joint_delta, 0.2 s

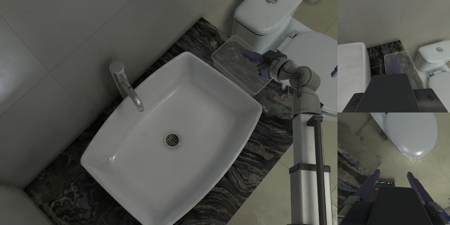R joints 0 148 194 0 -90 0, 793 -170 844, 0 0 -100, 0 -100 0, 80. L joints -8 113 109 -44 -51 57, 832 189 949, 70 45 -56, 54 -84 0, 0. Torso joints 593. Camera 310 420 1862, 35 3 -94, -4 -100 -4

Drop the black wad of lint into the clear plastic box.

L499503503485484522528
